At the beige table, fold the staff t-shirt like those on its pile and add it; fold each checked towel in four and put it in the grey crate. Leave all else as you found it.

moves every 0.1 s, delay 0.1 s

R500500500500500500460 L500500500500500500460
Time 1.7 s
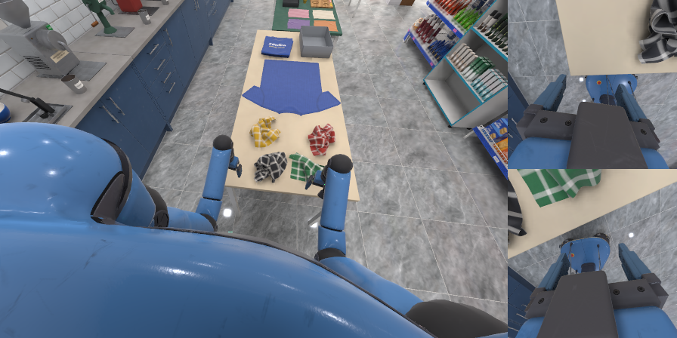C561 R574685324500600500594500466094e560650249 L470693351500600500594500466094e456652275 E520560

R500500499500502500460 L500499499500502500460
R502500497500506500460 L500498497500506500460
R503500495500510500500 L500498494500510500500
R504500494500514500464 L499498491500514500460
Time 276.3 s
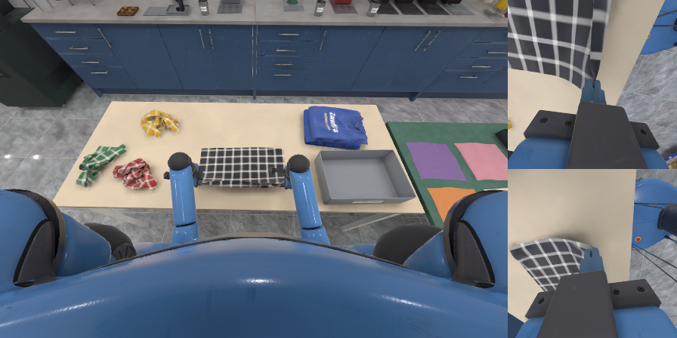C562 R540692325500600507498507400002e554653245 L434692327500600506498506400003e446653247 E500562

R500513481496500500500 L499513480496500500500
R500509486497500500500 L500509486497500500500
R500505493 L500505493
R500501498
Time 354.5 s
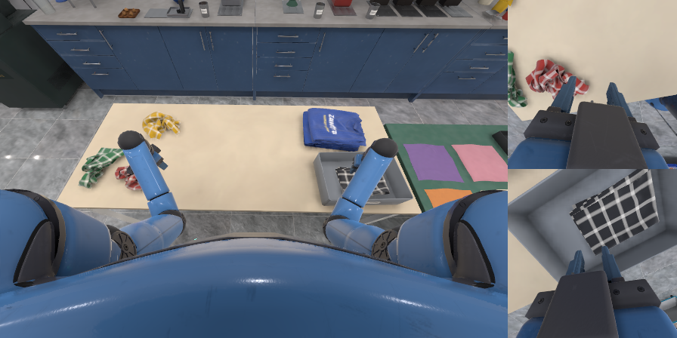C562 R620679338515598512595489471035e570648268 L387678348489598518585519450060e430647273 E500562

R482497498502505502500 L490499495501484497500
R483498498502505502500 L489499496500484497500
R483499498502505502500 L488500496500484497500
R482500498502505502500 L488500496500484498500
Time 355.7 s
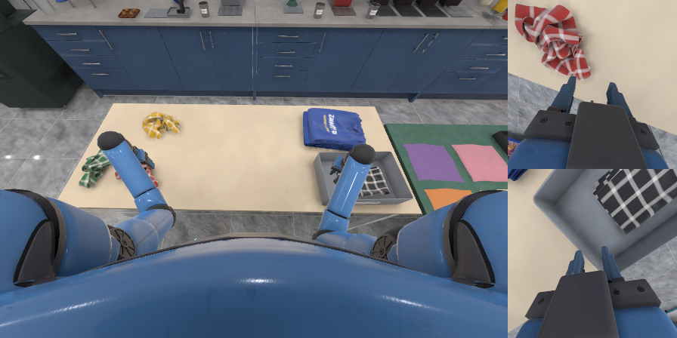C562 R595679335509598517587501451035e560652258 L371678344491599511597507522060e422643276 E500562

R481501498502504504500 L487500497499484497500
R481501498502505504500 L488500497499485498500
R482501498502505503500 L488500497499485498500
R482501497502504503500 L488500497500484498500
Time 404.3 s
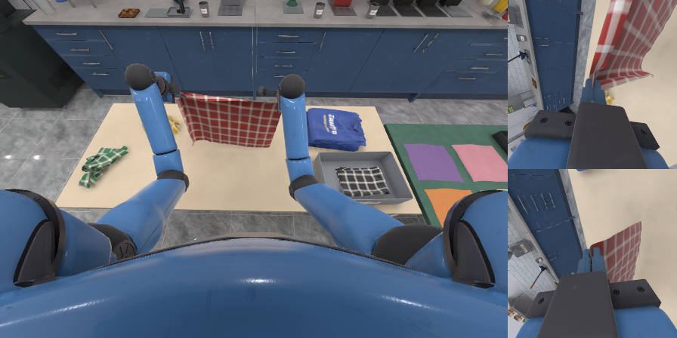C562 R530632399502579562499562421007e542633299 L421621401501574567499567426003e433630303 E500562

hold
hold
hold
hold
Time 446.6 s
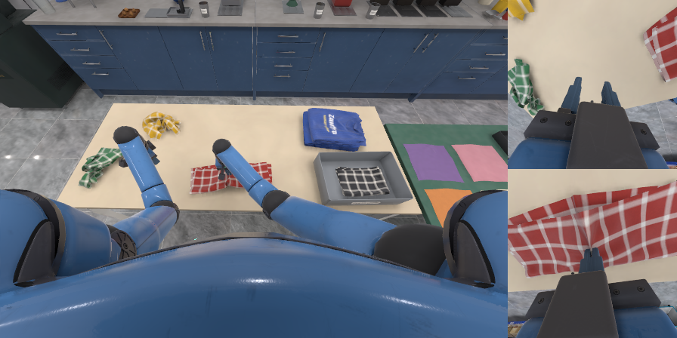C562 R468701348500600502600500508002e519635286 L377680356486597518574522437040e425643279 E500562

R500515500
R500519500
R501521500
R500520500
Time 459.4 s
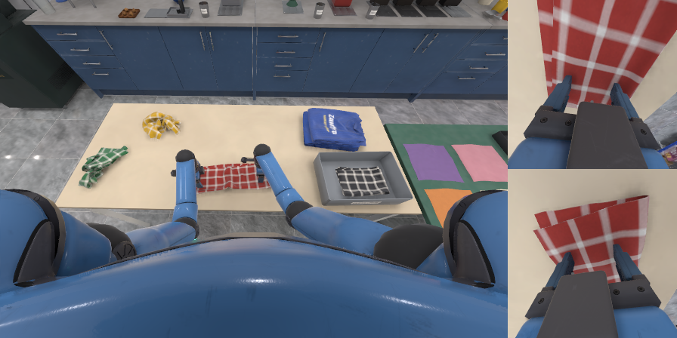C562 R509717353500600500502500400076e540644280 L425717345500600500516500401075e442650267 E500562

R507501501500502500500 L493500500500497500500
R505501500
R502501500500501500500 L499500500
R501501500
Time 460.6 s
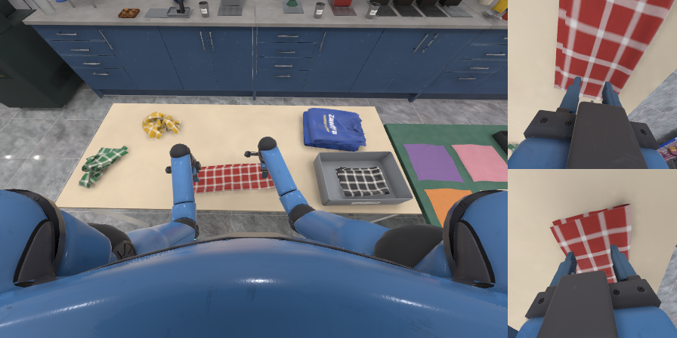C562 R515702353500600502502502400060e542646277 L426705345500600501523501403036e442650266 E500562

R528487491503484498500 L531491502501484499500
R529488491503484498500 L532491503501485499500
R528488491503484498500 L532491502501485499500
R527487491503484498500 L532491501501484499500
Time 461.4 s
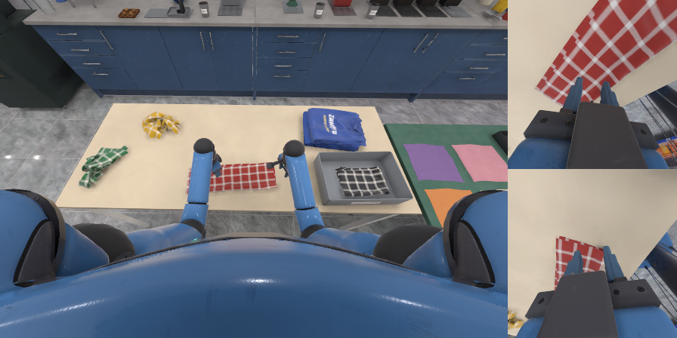C562 R540690345502599512550510414041e551651262 L453696347500600504565503424036e448650266 E500562

R527488491503484498500 L531491502501485500500
R527488491503484498500 L532492502501484500500
R526491491503484499500 L538499503500484499500
R525494490502485499500 L545507504499484499500
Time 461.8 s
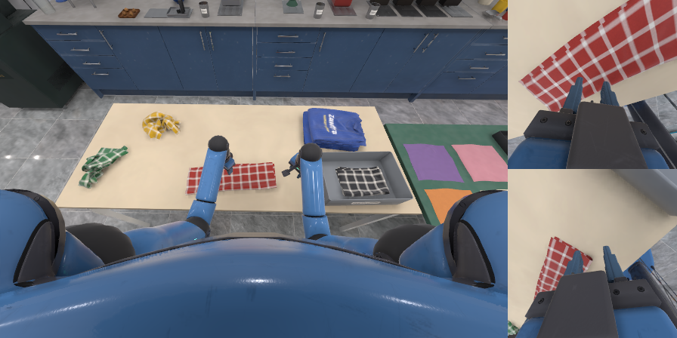C562 R552685341500598518570513430041e554652255 L468693348499600505582504442036e451650268 E500562

R524496490501486499500 L547510505499484500500
R525496490501486499500 L548510505499483500500
R524496489501486499500 L548510505500483500500
R524496489501486499500 L548509504500484500500
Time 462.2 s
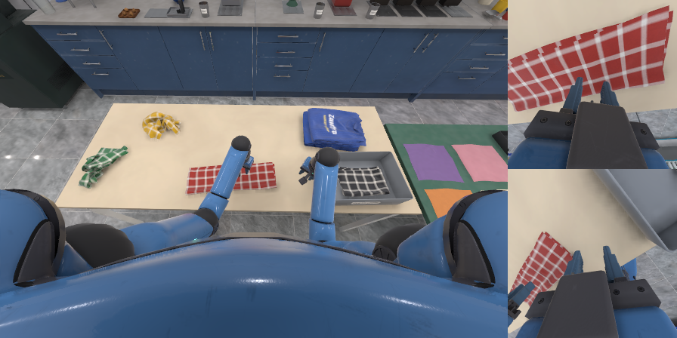C562 R563683336497598520584513447041e555653250 L489698350498600503594503465036e458647274 E500562

R524496489502486499500 L548509504499484500500
R524496489502486499500 L548510505499483499500
R524496489501486499500 L548510505500483499500
R523496490501487500500 L546509504500484500500
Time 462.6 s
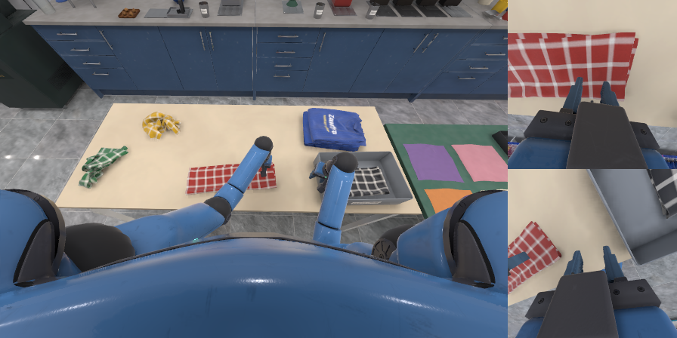C562 R574681331493597521594514468041e555653248 L511702352496600501599504490036e469641282 E500562

R519497492501489500500 L537507503499487500500
R514498494501492499500 L526505503499491499500
R506498496500496499500 L513502502500495499500
L503500500
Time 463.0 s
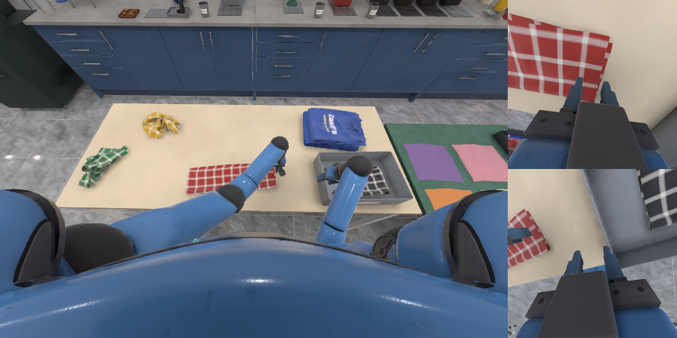C562 R581680328490597522597514482041e556653248 L525705353496600499600504508036e480633290 E500562

R499499500
hold
hold
hold
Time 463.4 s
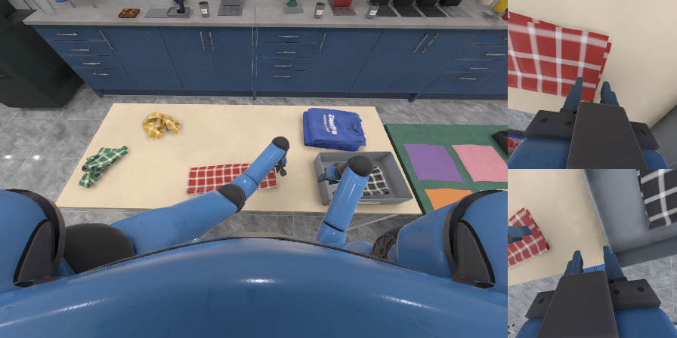C562 R582680328490597521598514482041e556653248 L526705353496600500600504508036e481632290 E500562

L500500501
L500500501
hold
hold
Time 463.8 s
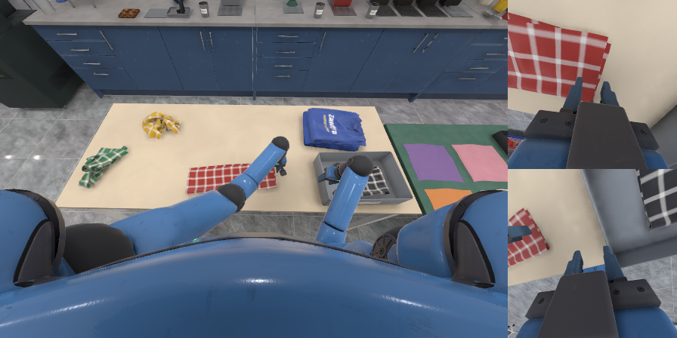C562 R581680328490597521597514482041e556653248 L526705353496600500600504508036e481632291 E500562

L500503499500501500500
L501508498
L501513497500502500500
L501516497500503500500
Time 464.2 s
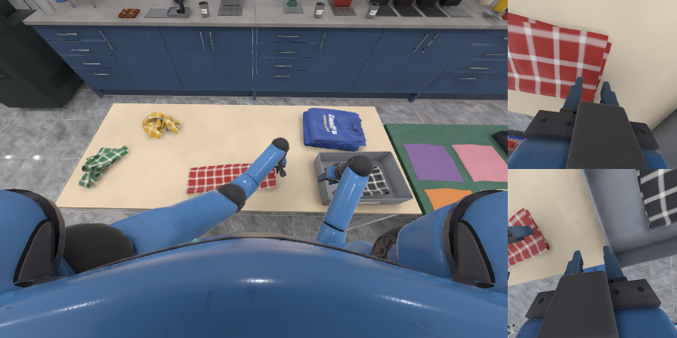C562 R582680328490597521597514482041e556653248 L526708353496600500600504507036e481632291 E500562

L500517497
L500516498501501500500
L500514499
L500510499
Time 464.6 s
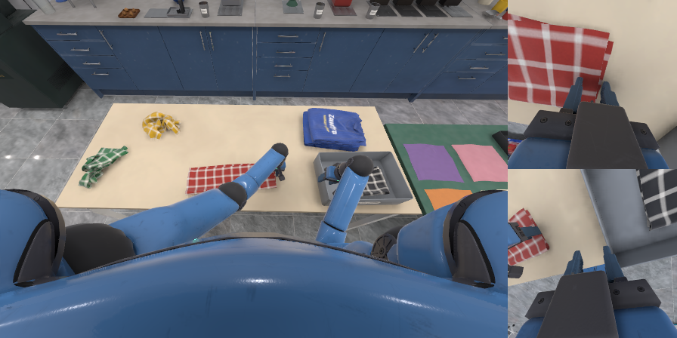C562 R582680328490597521597514482041e556653248 L526716352496600500600504504036e482631291 E500562

hold
L500501500
hold
hold
L500501500500500500497
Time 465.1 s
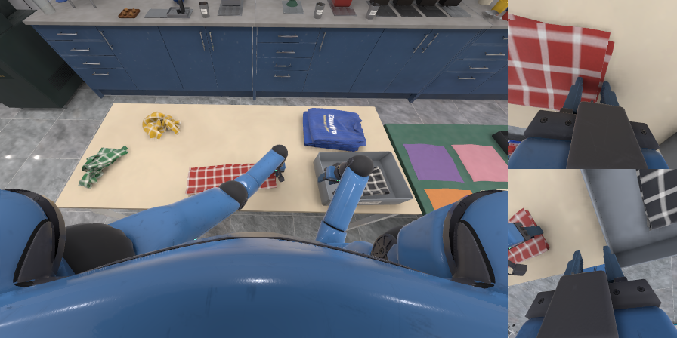C562 R582680328490597521597514482041e556653248 L526717352496600501600504504036e483630292 E500562

L499501500
hold
R500500500
L499501499499500500497
hold
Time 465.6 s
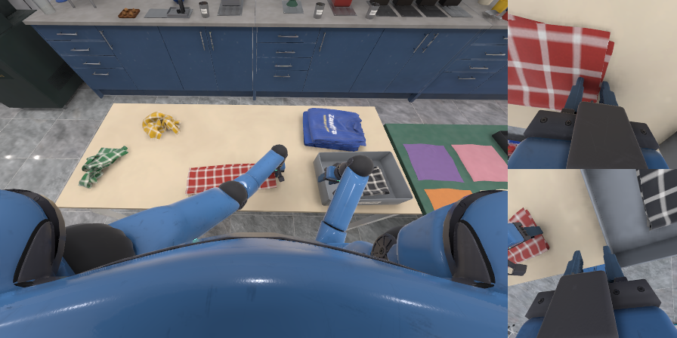C562 R582680328490597521597514482041e556653248 L526717352497600500600503504030e483630292 E500562

L499500500500500500497
hold
L500501500500500500497
hold
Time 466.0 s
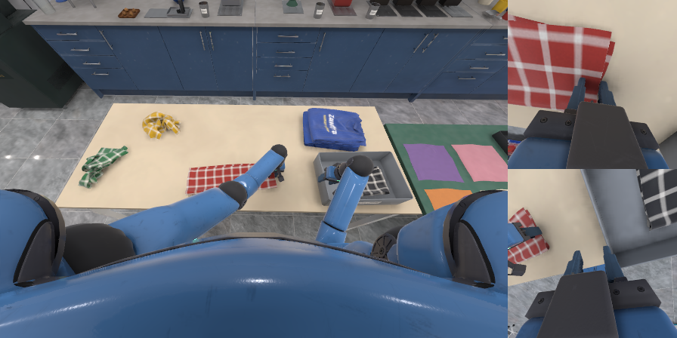C562 R582680328490597521597514482041e556653248 L526717352497600500600503504025e483630292 E500562

L500500499500500501497
hold
L500501500500500500497
hold
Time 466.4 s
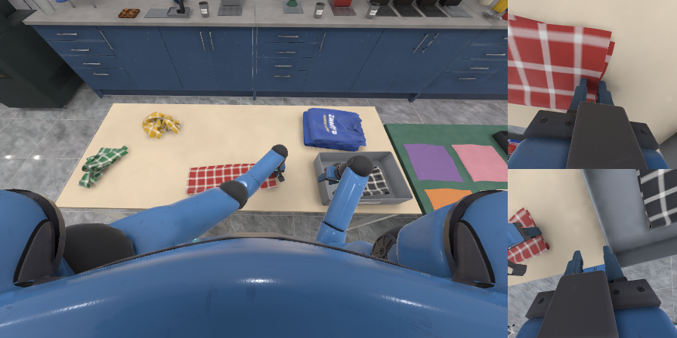C562 R582680328490597521597514482041e556653248 L526717352496600500600504504020e483630292 E500562

L499500500500500500497
hold
L499501500500500500497
hold
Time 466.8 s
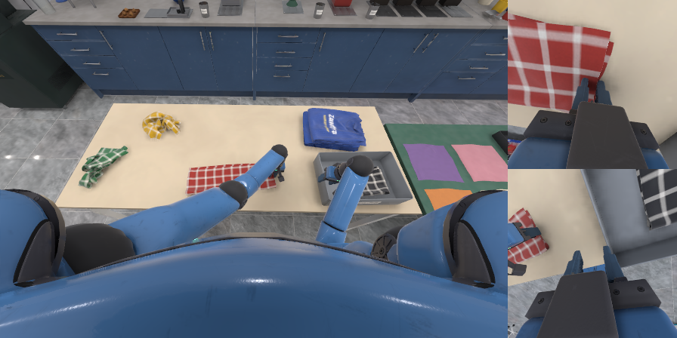C562 R582680328490597521597514482041e556653248 L526717352496600500600504504016e483630292 E500562

L500501500500500500497
hold
L500501500500500500497
hold
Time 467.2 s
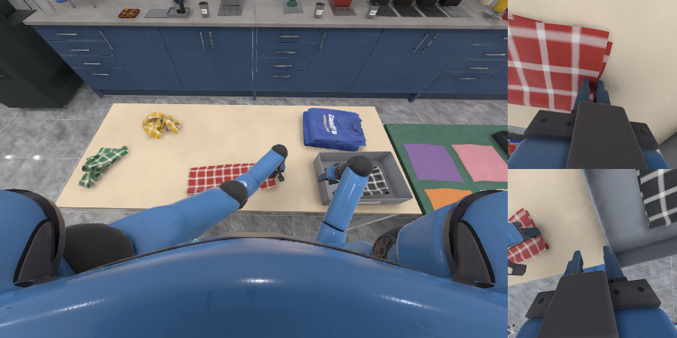C562 R582680328490597521597514482041e556653248 L526717352496600500600504504013e483630293 E500562

L499501499500500500497
hold
L498501499
hold
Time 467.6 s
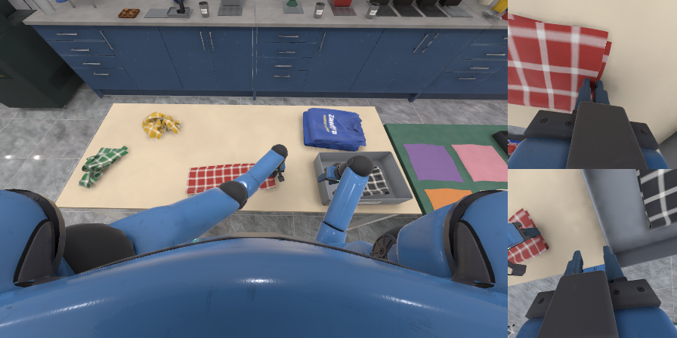C562 R582680328490597521597514482041e556653248 L526717352496600500600504504011e483630292 E500562

L498501500500500500497
L498501500500500500507
L498502499500500500507
hold
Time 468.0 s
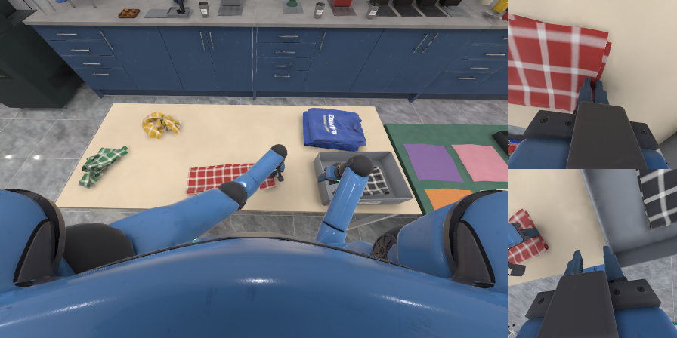C562 R582680328490597521597514482041e556653248 L525717352496600500600504504010e482631292 E500562

L498502500
hold
hold
L498502499
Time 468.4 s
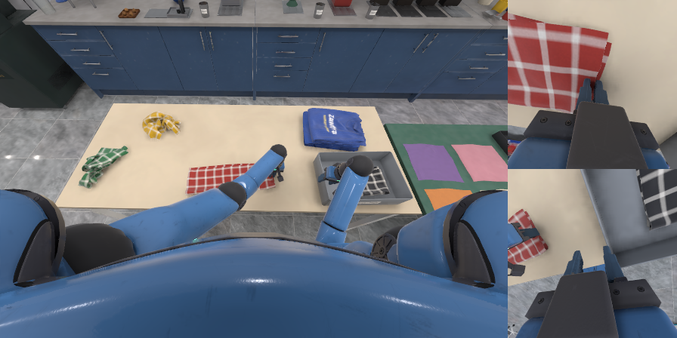C562 R582680328490597521597514482041e556653248 L525717352496600500600504504010e482631292 E500562

hold
L497502500
hold
L498502499
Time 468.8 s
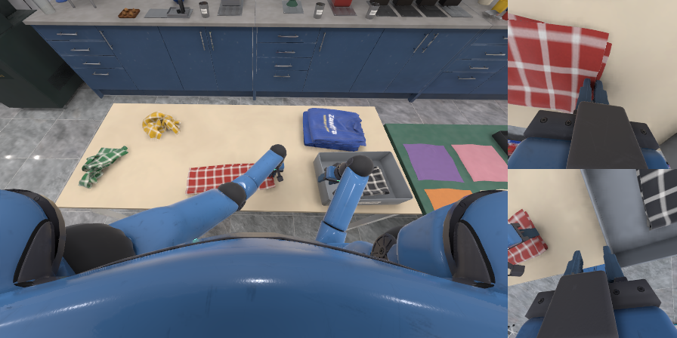C562 R582680328490597521597514482041e556653248 L525717352497600501600503504010e482631292 E500562

L498502499
L497502499
hold
hold
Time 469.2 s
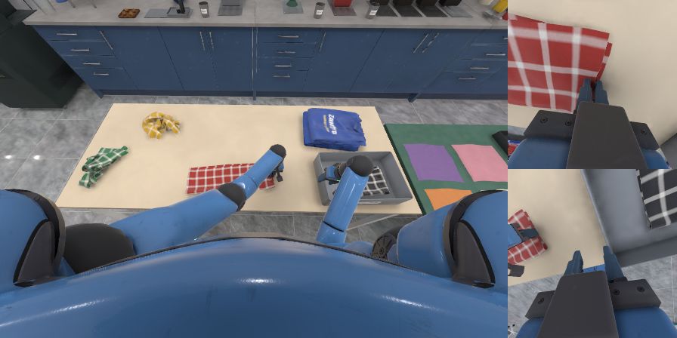C562 R581680328490597521597514482041e556653248 L524717352497600501600503504010e481632291 E500562

L498502499
hold
L497501500
hold
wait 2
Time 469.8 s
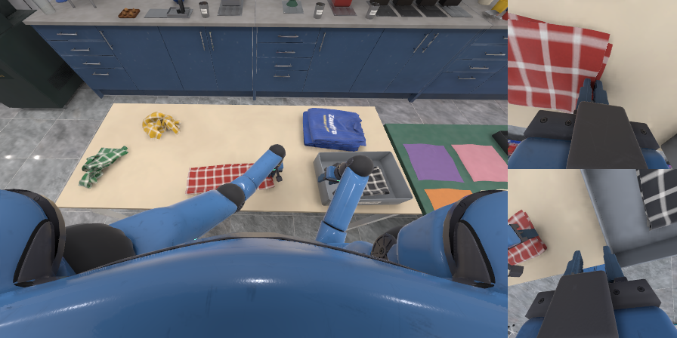C562 R581680328490597521597514482041e556653248 L524717352496600500600503504009e481632291 E500562

hold
hold
L499502499500500500490
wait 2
R500500500
L499504499
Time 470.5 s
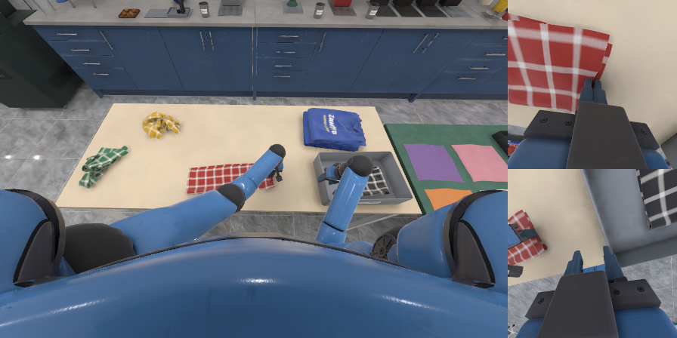C562 R582680328490597521597514482041e556653248 L524716352496600501600503504005e481632291 E500562

hold
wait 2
L497496499
L496488499
L495484499
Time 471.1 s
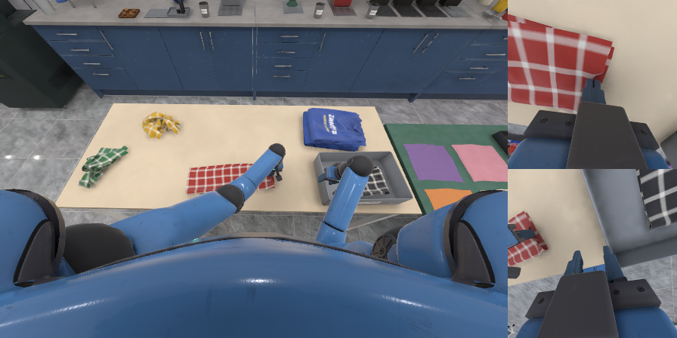C562 R582680328490597521597514482041e556653248 L523715352496600501600504504002e480633290 E500562

L496481500
L496481499
L496483499
L498489500
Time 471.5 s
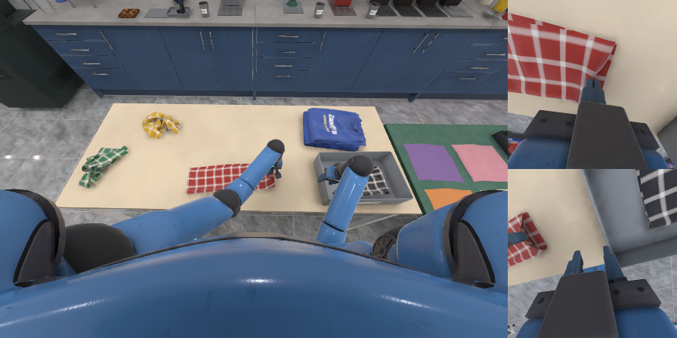C562 R582680328490597521597514482041e556653248 L521707352497600501600503504002e477636287 E500562

hold
hold
hold
hold
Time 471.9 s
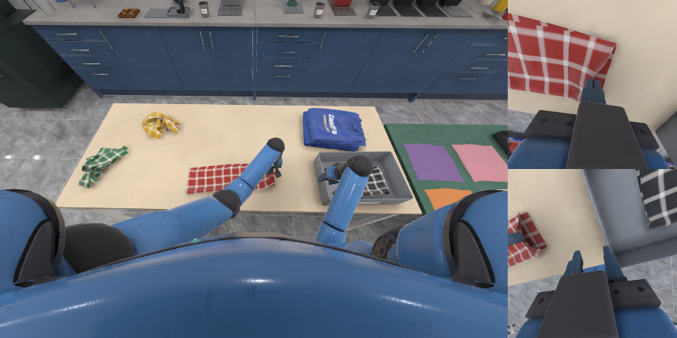C562 R582680328490597521597514482041e556653248 L521705352496600500600504504002e477636287 E500562

L502508500
L504517500
L506519500
L506517500
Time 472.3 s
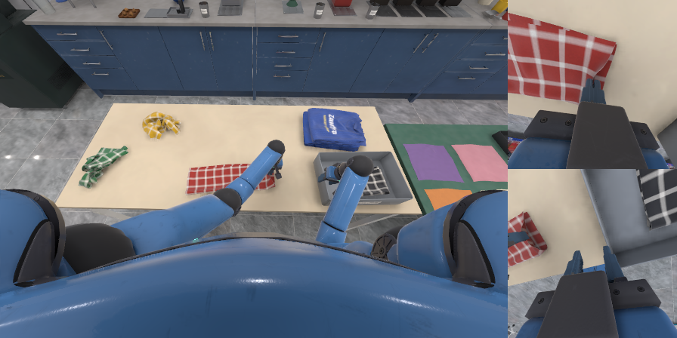C562 R582680328490597521597514482041e556653248 L522710352496600500600504504002e478635288 E500562

L503511499
hold
hold
L499499500
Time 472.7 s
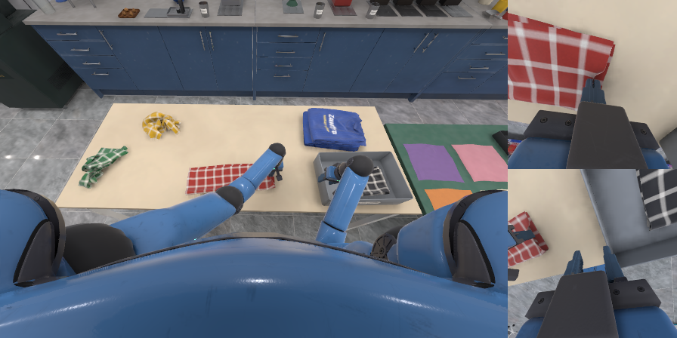C562 R582680328490597521597514482041e556653248 L523714352496600500600504504002e479634289 E500562

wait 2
L500500500500500500533
hold
L500500500
hold
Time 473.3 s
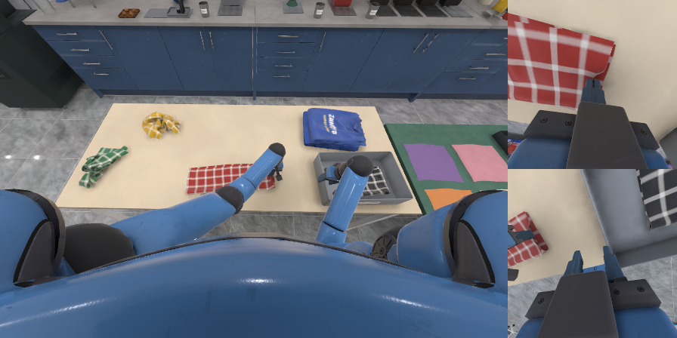C562 R582680328490597521597514482041e556653248 L523714352497600500600503504002e479634289 E500562

L500500500
hold
hold
hold
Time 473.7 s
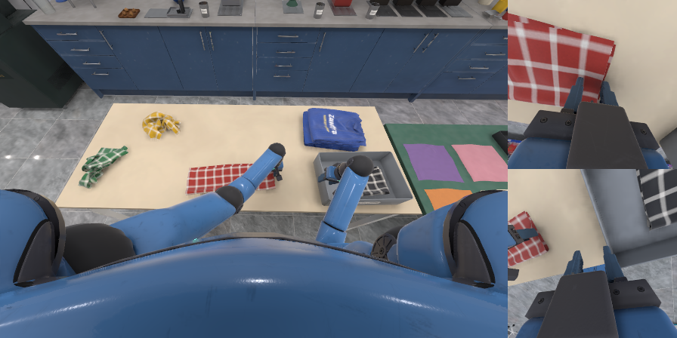C562 R582680328490597521597514482041e556653248 L523714352497600500600503504035e480634289 E500562

hold
hold
L499501500
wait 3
L500503500
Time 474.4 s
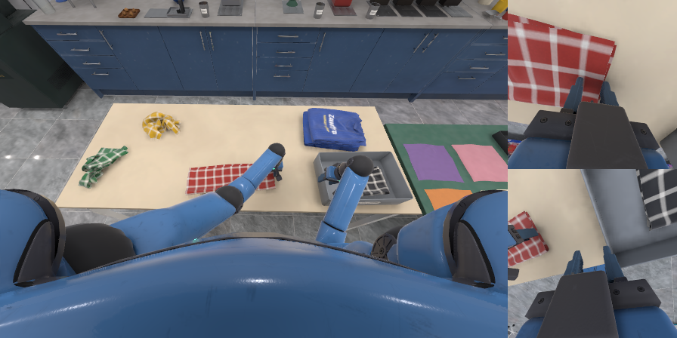C562 R582680328490597521597514482041e556653248 L523714352497600500600503504035e479634289 E500562

L500507500
L500508500
L500507499
L500504499
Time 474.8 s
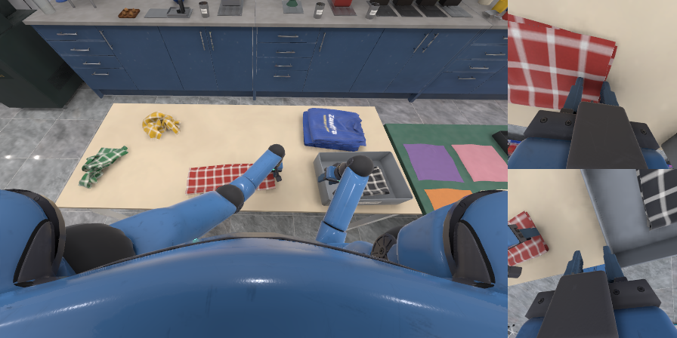C562 R582680328490597521597514482041e556653248 L523717352496600500600504504035e480633290 E500562

hold
hold
hold
L499503499499500501497
hold
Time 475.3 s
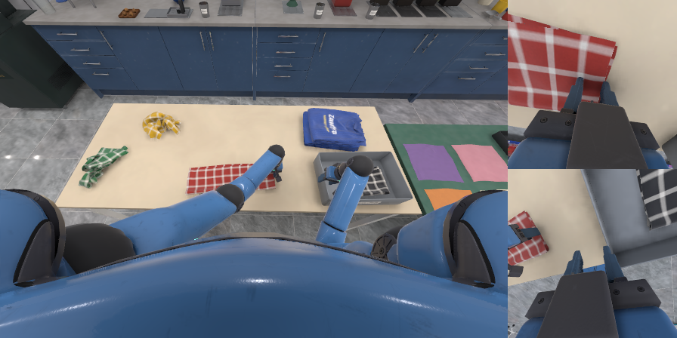C562 R582680328490597521597514482041e556653248 L523717352497600501600503504035e480633291 E500562

L498503499500500500500
hold
L497503499500500501497
hold
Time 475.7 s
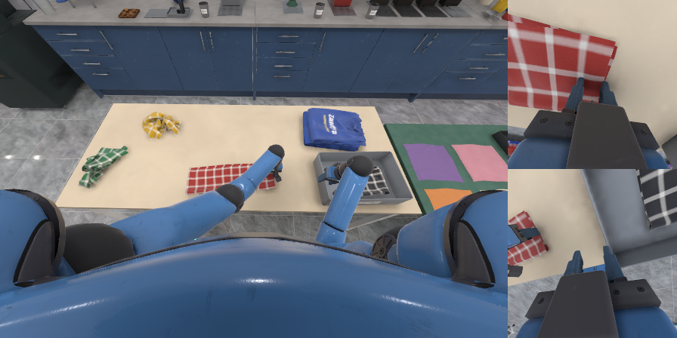C562 R582680328490597521597514482041e556653248 L523717352497600501600503504032e480633291 E500562

L497503499499500500497
L496503499
L496502499500500501497
hold
